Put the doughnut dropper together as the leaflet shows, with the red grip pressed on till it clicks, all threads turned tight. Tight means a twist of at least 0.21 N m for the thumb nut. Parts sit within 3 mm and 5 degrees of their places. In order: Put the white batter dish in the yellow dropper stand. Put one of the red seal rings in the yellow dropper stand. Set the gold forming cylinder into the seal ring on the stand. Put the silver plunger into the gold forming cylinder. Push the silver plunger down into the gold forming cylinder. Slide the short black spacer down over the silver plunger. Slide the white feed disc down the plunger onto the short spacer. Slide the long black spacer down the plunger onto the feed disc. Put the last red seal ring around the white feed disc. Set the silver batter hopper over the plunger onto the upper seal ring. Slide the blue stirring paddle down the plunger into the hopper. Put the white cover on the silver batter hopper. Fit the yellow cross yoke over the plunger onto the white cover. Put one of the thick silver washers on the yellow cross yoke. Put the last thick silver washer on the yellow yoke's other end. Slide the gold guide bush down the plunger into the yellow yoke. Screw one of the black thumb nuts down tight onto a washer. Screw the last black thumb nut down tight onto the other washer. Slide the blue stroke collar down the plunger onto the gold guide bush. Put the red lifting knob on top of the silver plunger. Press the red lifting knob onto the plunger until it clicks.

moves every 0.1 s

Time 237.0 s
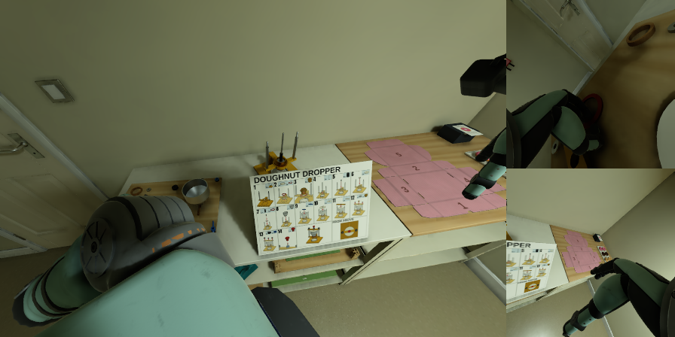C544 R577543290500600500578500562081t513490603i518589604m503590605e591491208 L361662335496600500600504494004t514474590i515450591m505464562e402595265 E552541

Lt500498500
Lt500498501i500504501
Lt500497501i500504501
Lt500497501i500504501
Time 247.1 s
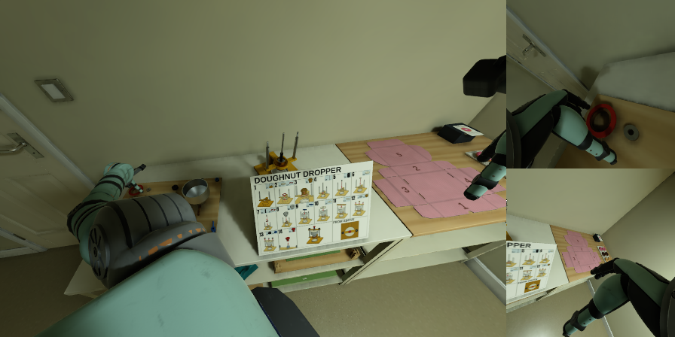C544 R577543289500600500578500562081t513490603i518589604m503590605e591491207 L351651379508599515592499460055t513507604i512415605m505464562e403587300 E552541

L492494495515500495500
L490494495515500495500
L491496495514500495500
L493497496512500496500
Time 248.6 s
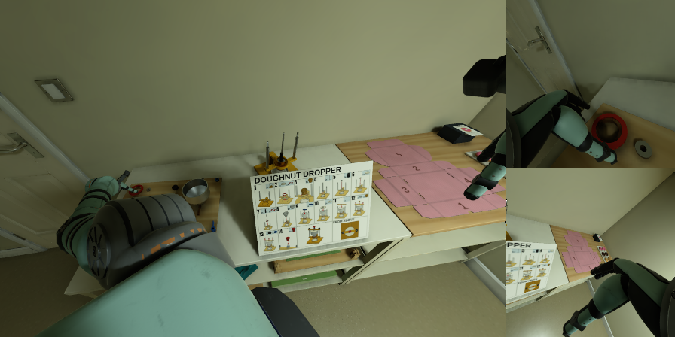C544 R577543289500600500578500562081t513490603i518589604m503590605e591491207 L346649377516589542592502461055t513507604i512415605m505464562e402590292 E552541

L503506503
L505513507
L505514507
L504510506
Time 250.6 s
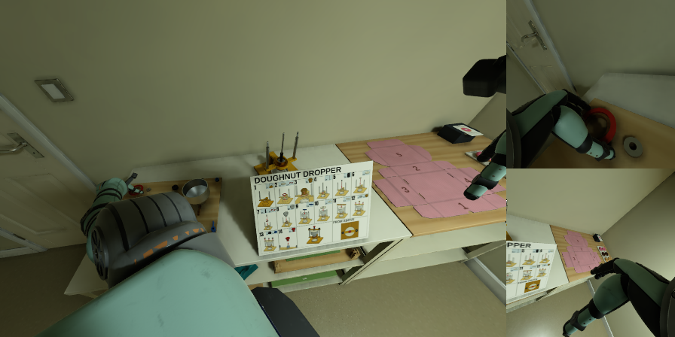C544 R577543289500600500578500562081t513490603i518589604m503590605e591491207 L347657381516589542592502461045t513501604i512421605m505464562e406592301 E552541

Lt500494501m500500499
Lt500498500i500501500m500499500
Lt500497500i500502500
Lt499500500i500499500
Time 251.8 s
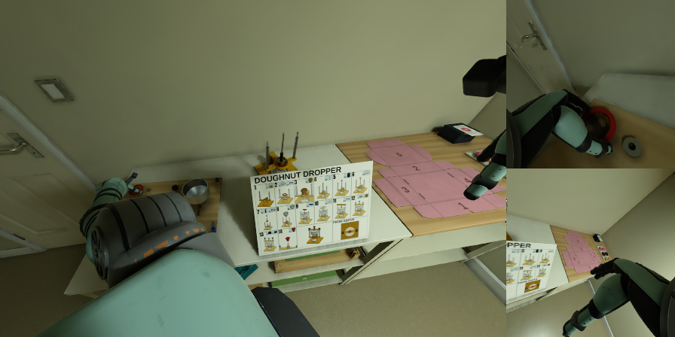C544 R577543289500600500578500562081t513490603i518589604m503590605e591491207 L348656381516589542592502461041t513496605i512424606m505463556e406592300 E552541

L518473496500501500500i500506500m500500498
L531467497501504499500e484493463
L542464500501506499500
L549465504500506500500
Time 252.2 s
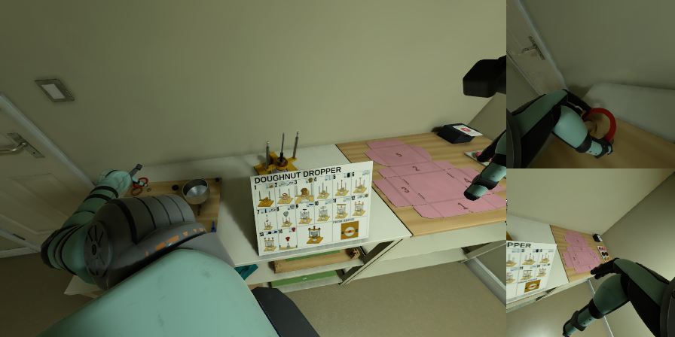C544 R577543289500600500578500562081t513490603i518589604m503590605e592491207 L363642382518589541590502455041t513497605i512424605m505463555e400590285 E552541

L550467506500506500500
L550468507500507499500
L551468507500507499500
L551468507500506499500
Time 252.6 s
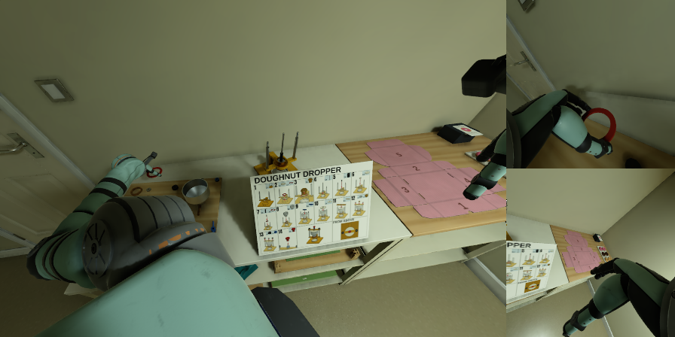C544 R577543289500600500578500562081t513490603i518589604m503590605e591491207 L385628385522589540585502448041t513497605i512424605m505463555e399589280 E552541

L550468506500506499500
L550467506500507499500
L550467507500507499500
L551467507500506499500e498488519
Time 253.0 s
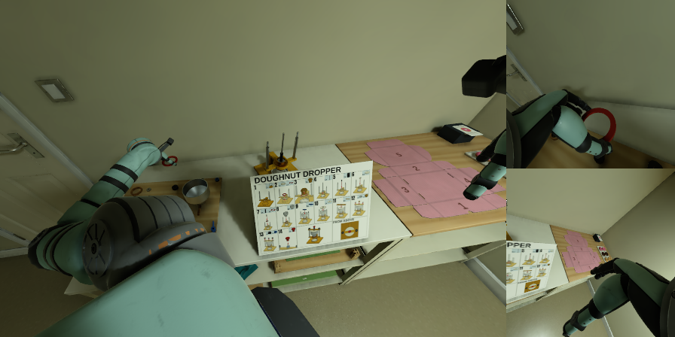C544 R577543289500600500578500562081t513490603i518589604m503590605e591491207 L407615388526589538580502440041t513497605i512424605m505463555e398586284 E552541

L551468507500506499500
L551470507499506500500
L551473506499506500500
L553477506500507499500
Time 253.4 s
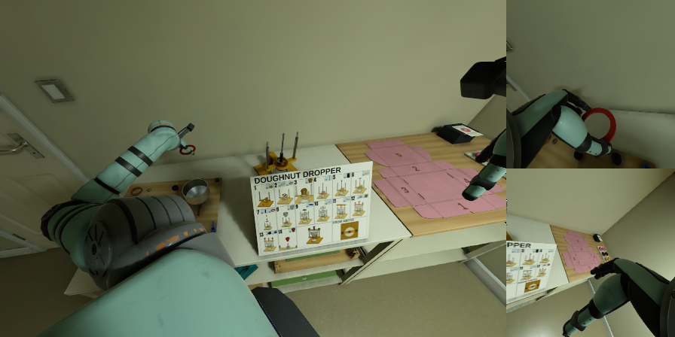C544 R577543289500600500578500562081t513490603i518589604m503590605e591491207 L429603392529589535575502433041t513497605i512424605m505463555e398581295 E552541

L555481507500507499500
L556485507500506500500
L557489507500506500500e514485537
L557491507500507499500
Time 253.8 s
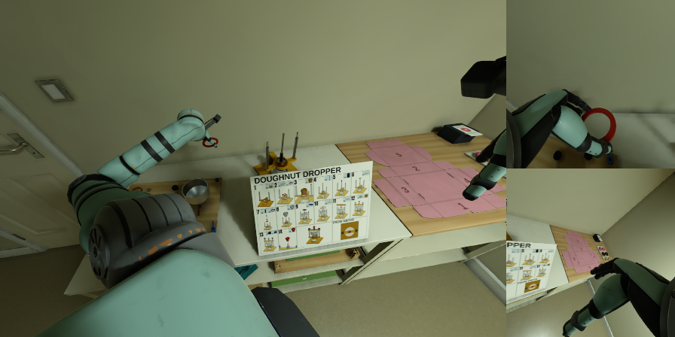C544 R577543289500600500578500562081t513490603i518589604m503590605e591491207 L458597396532589531567502426041t513497605i512424605m505463555e405574315 E552541

L557492507500507499500
L557492507500506499500
L557492507500506500500
L557492507500507499500
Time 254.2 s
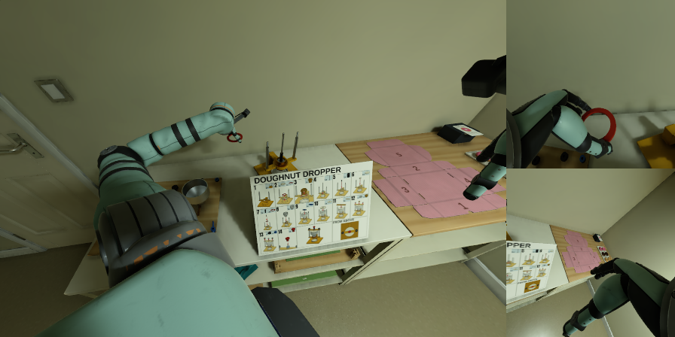C544 R577543289500600500578500562081t513490603i518589604m503590605e591491207 L480595399534589529561502421041t513497605i512424605m505463555e414568328 E552541

L557492507500507499500
L557492507500506499500e540495530
L557493507500506499500e543509526
L558494506500507499500e546517522
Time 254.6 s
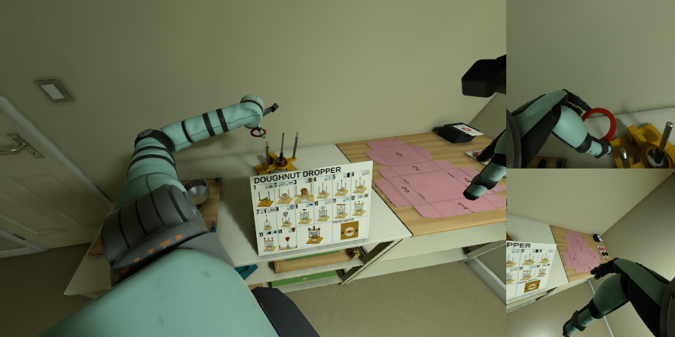C544 R577543289500600500578500562081t513490603i518589604m503590605e591491207 L505593403537589525554502416041t513497605i512424605m505463555e431565341 E552541

L558495506500507499500
L554498505500507499500
L546504503500507499500
L530515501
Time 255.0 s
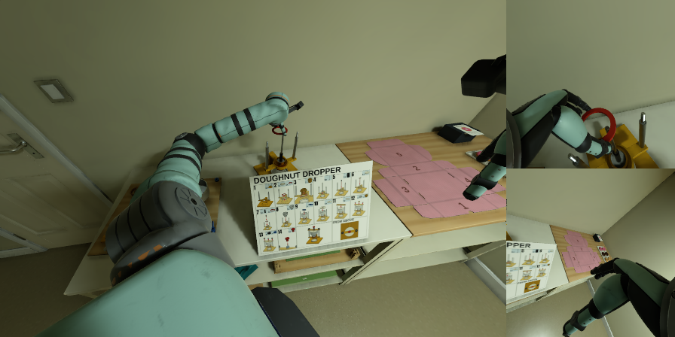C544 R576543289500600500578500562081t513490603i518589604m503590605e590491206 L526594406539589522546501411041t513497605i512424605m505463555e450572347 E552541

L515527500501502499500
L506540499
L501548498
L500550498
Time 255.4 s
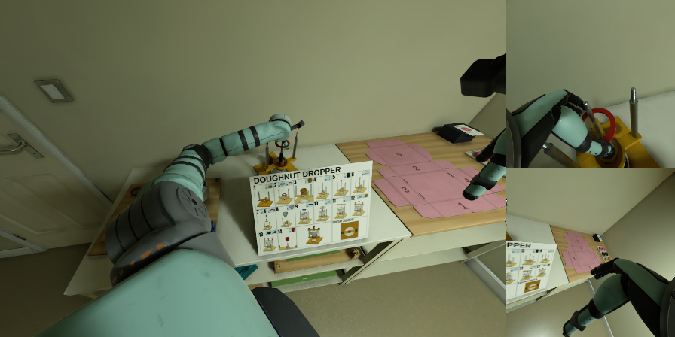C544 R576543289500600500578500562081t513490603i518589604m503590605e591491207 L528613407540589522545502411041t513497605i512424605m505463555e454580345 E552541

L500547498
L500538498
L500527498
L500517498e502504498
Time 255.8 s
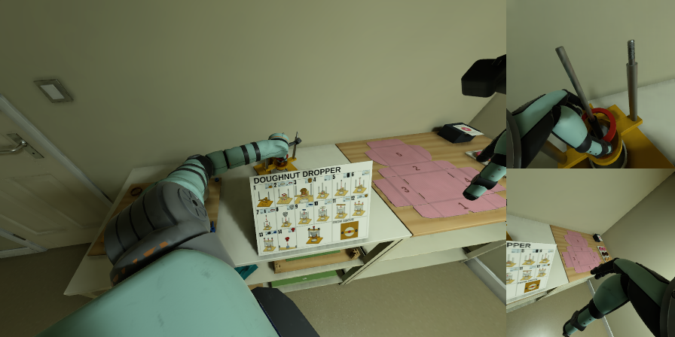C544 R576543289500600500578500562081t513490603i518589604m503590605e590491206 L528629406540589522545501411041t513497605i512424605m505463555e454588342 E552541

L499508498
L499502499
hold
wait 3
Lt499494500i501506501m500500499
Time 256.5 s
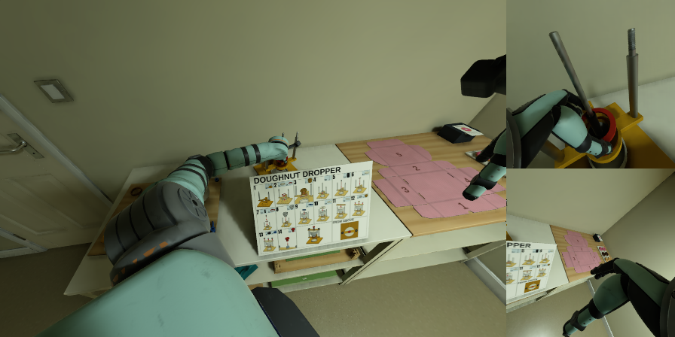C544 R576543289500600500578500562081t513490603i518589604m503590605e590491207 L528631407540589522545502411041t513497605i512424605m505463555e455588342 E552541

hold
hold
hold
hold
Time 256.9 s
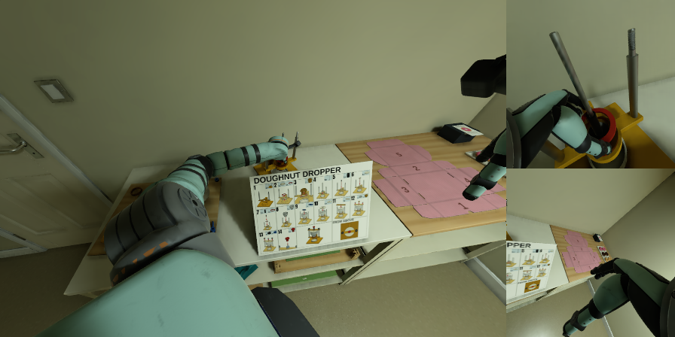C544 R576543289500600500578500562081t513490603i518589604m503590605e590491207 L528631407540589522545502411040t512497605i513424606m505463554e455588342 E552541

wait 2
L499498498
hold
Lt501494500
hold
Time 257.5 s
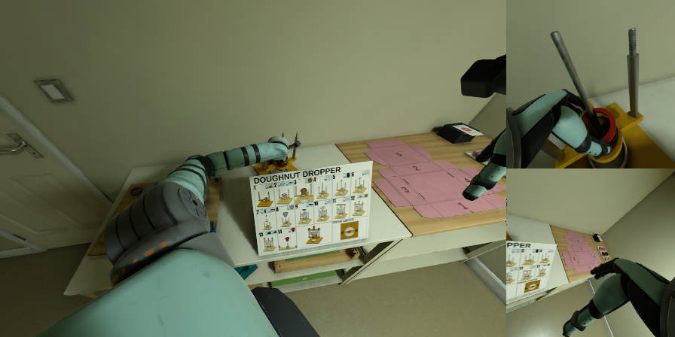C544 R576543289500600500578500562081t513490603i518589604m503590605e591491207 L528631406540589522545502411040t512497604i513424606m505463554e454588342 E552541

hold
hold
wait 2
Le500494503
L500497498e499484508
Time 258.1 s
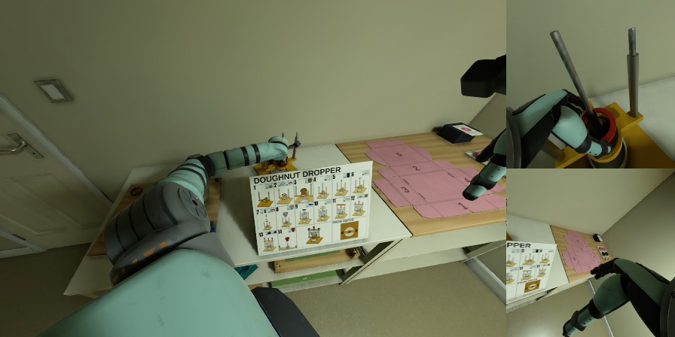C544 R576543289500600500578500562081t513490603i518589604m503590605e591491207 L528631406540589522545502411040t512496604i513424606m505463554e454587343 E552541

Le500478510
Le501476510
Lt502494500e502477509
hold
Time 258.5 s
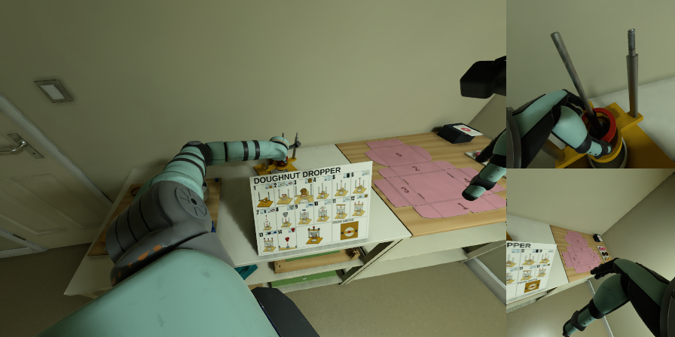C544 R577543289500600500578500562081t513490603i518589604m503590605e591491207 L528631406540589522545502411040t512496604i513424606m505463554e454577347 E552541

L499498499
hold
hold
hold
